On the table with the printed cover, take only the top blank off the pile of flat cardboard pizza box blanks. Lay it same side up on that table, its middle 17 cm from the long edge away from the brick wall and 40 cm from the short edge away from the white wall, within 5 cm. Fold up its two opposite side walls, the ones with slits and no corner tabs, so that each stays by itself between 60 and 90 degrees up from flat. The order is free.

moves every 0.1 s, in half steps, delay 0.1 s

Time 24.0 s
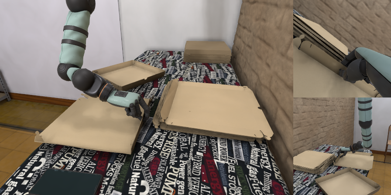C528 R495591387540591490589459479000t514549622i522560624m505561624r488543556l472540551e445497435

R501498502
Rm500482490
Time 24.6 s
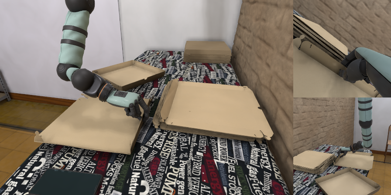C528 R495591386538592491589461479000t514549622i522561624m505561624r488543556l472540551e445497434

R508496500503500518500
R508494500503500518500t500499500i500500499m500500499
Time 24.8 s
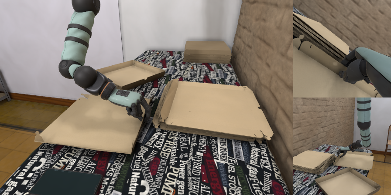C528 R495590387533594493592466478000t514547622i522563624m505563624r488543556l472540551e448499440

R506488498504500515500t500498500i500501500m500502500
R503476497503500512500t500491500i501507500m500506500r500499502l500499502
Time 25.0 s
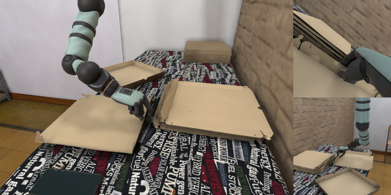C528 R496590387526596494594473478001t514547622i522563624m505563624r488543556l472540551e451500445

R504466499500500506500t501479501i501513501m500511500r500499505l501498505
R502460501t501477502i501514501m500512501r500499505l501497506
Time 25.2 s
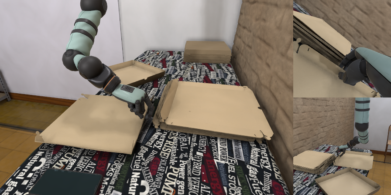C528 R496586386522597495595477478010t514542622i522567624m505567624r488542557l472540552e453500449

R500458500500500500500t501480502i501513501m500512501r500499506l500499505
R500472500t500488501i501509501m500509501r500499505l500500504
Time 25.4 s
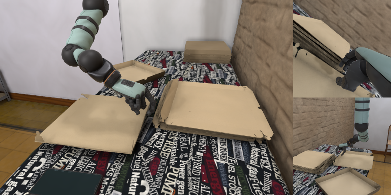C528 R497582387522597495595478478035t515526624i523577625m505575625r488541561l473538556e453501452

R500490500t500493500i500504500m500504500
hold
